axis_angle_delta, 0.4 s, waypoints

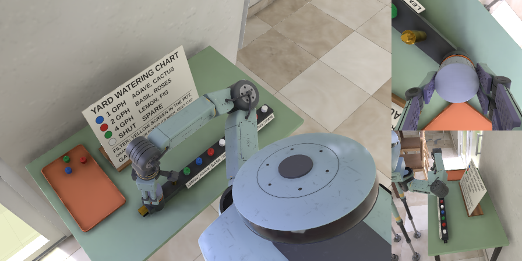R 484 122 111, 0 0 -100, -67 74 0, 55. Base. Camera 71 308 1160, 40 -35 -85, -66 -75 0

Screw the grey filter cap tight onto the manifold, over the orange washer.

position: 0.1 0.0 -0.1; rotation: 0.00 0.00 -1.00 49.5; gripper: 4.6
base: 0.0 0.0 0.0
